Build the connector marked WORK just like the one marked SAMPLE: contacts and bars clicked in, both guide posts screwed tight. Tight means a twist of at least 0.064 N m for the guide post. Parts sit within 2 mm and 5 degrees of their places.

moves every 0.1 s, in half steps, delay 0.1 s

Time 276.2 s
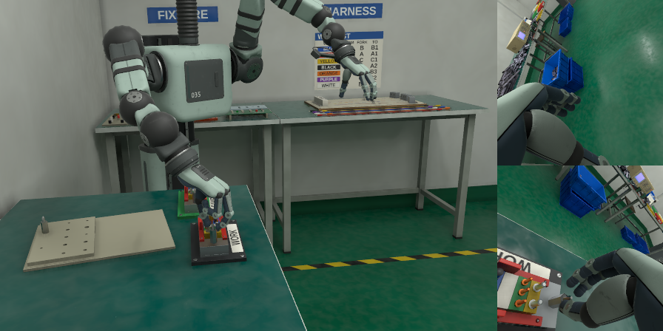C516 R483582450500600499596500472014t512526604i520553606m505552605r492534554e433501514 L581543588499600501434499575081t513510603i518411604m503411605r489410602e510457619

R500508504500458500500e491574487
R500506504500462500500e501576490
R500506504500462500500
R500506502498462500500e536596510
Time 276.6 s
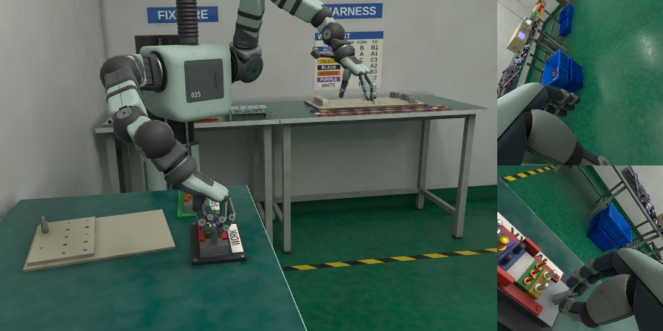C516 R483584450500600498600500504014t512526605i520553606m506553605r492534555e430517511 L581543588499600500434499575081t513510603i518411604m503411605r489410602e510457619

R498506504500474500500
R498502508t500501500i500498500
Rt500504500i500494500m500496500
Rt500505500i500493499m500495500e496490500
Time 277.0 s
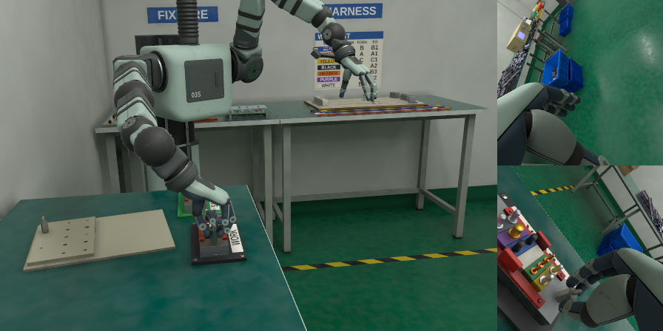C516 R483586450500600499598500519013t512526605i520552606m506552605r492534555e436531512 L581543588499600501434499575081t513510603i518411604m503411605r489410602e510457619

Rt500505500i500493499m500495500
R500496506500502500500t501500500i500498499m500495500
R502496506500514500500t501505499i499496499m499498499
R502496506500532500500t501512496i498494498m499496497r500500498
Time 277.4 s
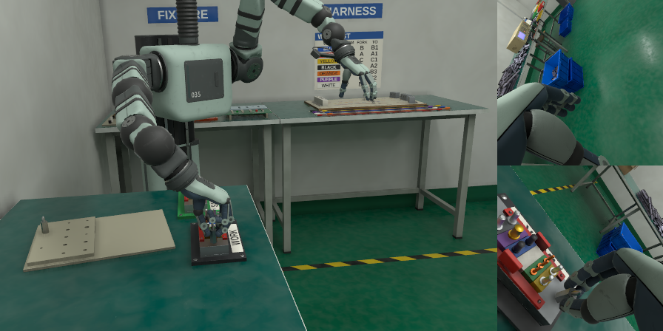C516 R483586450500600499598500517008t513527605i521548606m506548606r492534555e435529512 L581543588499600501434499575081t513510603i518411604m503411605r489410602e510457619

R498496508500544500500t502519493i498492497m499495496
R500496506500546498500i498492497r500500497e492428504
R502496506500548500500i498491497m500495498
R504496506500566500500r500500498e527424517
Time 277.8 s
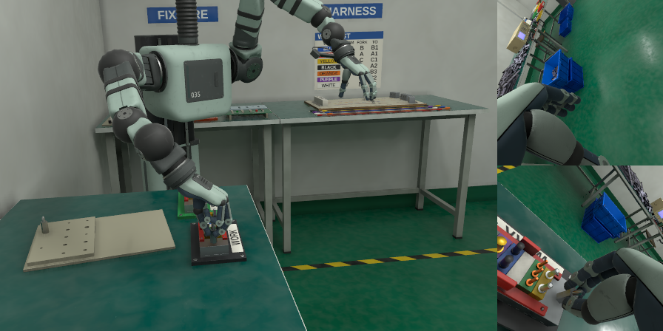C516 R483586450500600499598500482004t511531604i520547606m505547604r492534552e430510511 L581542588500600501434499575081t513510603i518411604m503411605r489410602e510457619

R504496504500594500500r500500498
R502496504500612500500t505516494r500500498
R502496504500616500500
R502496504500618500500r500500498
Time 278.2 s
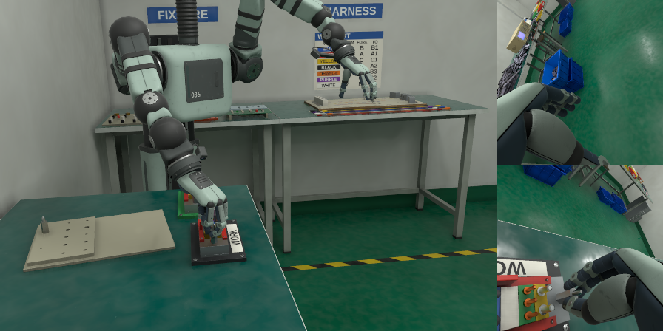C516 R483586450500600500568500427004t511531604i521547606m505547605r492534550e436496516 L581543588499600501434499575081t513510603i518411604m503411605r489410602e510457619

R502496504498618502500
R502496502498618502500
R502496502498620502500i497490496r500501499
R502496502498592500500
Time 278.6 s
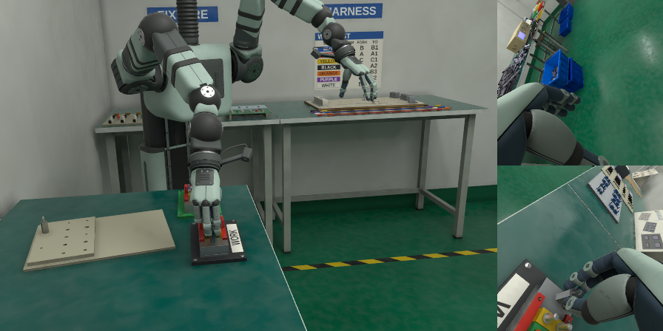C516 R483585451500600499490499401004t511530604i521547606m505546604r492534549e451494523 L581543588499600501434499575081t513510603i518411604m503411605r489410602e510457619

R502496504498546500500t505515494i498491496m500496498
R500494502t502507498i499496498m500498499
R500492502t500499500i500501500m500499500r500499500
R500486502502468500500m500501500
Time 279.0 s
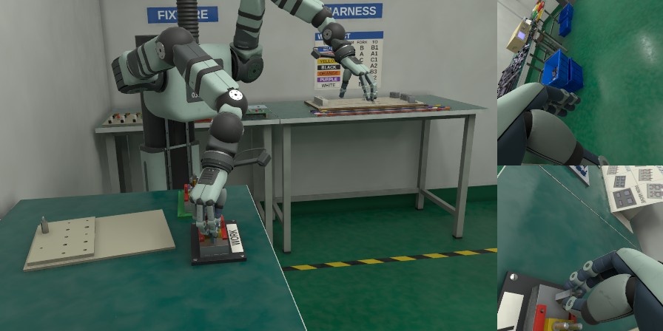C516 R483585451500600498460498409004t511530604i521547605m505546604r492535548e460502525 L581543588499600501434499575081t513510603i518411604m503411605r489410602e510457619

R500478502502420500500i500501500
R500476504502390498500t500500499i500501500m500501499
R500482506502382498500t500499500i500502500m500501500
R498492504502380498500t501496500i500506500m500505500r500500504
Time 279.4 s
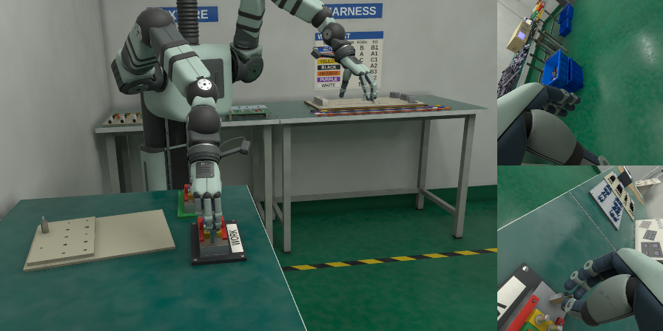C516 R483581451500600499527499404007t511528604i521549606m505548604r492534548e445490522 L581542589499600500434499575081t513510603i518411604m503411605r489410602e510457619

R500498500500380500500t501497501i499505500r500499505
R500504500500380500500i499503500m500504501
R500510504500380500500t501500500r500500504
R496512506500398500500
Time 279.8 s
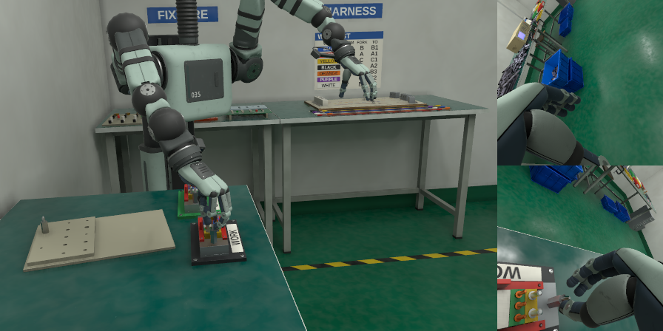C516 R484582450500600499591499458015t512525605i520553606m505553605r492533553e433499514 L581543588499600501434499575081t513510603i518411604m503411605r489410602e511457619

R494512504500430500500e477592477
R496508504500454500500
R500506504500464500500
R502508506500464500500e512580497
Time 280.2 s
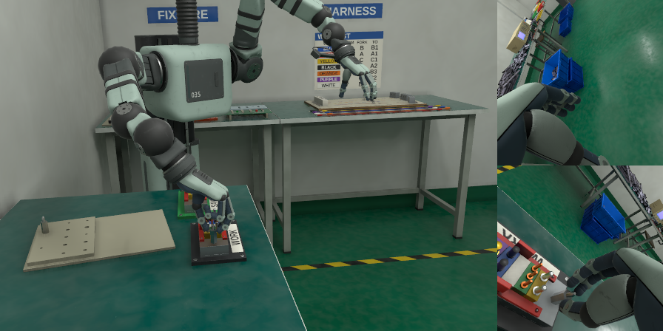C516 R483583450500600498600500495014t512526604i520553606m505553606r492533555e430512511 L581542588499600501434499575081t513510603i518411604m503411605r489410602e510457619

R500508504500462502500e528588503
R498506504500468500500e542586510
hold
Rt500502500i500497500m500497500
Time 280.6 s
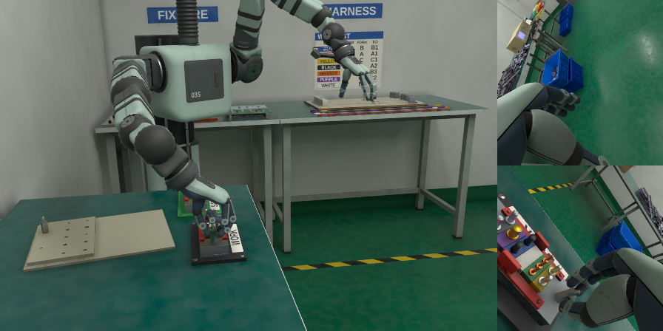C516 R483586450500600499598500519015t512526604i520553606m505553606r492533555e435528512 L581543588499600501434499575081t513510603i518411604m503411605r489410602e510457619

R500494508500500500500t500505500i500494500m500494500
R498496508i500494500e498494502
R500496506500502500500t500505500i500495499m500494499
R500496504498508500500t500499500i500499499m500494500
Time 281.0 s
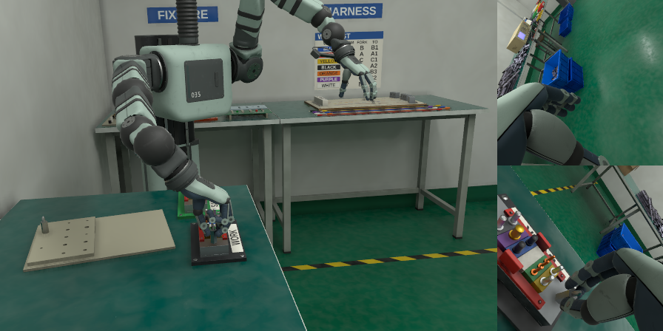C516 R483585450500600499598500519008t512529605i520549606m505548606r492533555e435530512 L581542588500600501434499575081t513510603i518411604m503411605r489410602e510457619

R500498504498524500500m500496500
R500496506500540500500t501508498i499495499m500499499
R498498508502548500500t501514496i499492498m500499498r500500498
R498498506500550500500t502515496m500498498e502430508
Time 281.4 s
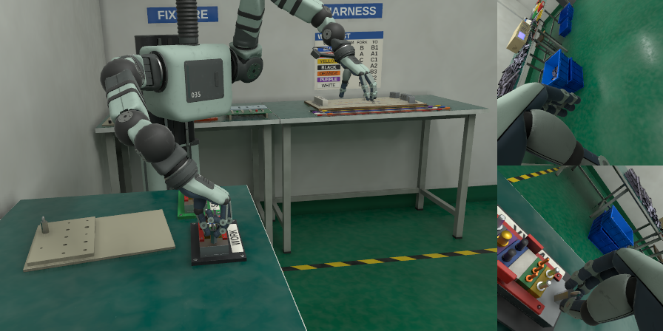C516 R483585450500600499600500498006t512528605i520548606m505545606r492533555e431518511 L581542588499600501434499575081t513510603i518411604m503411605r489410602e510457619

R502498506500564500500t503514495i498492497m500495497r500500497e521428515
R504498506500590498500t504511496
R502498506500610500500t505512496r500500498
R502496506500616500500t506514495r500500498e556440535
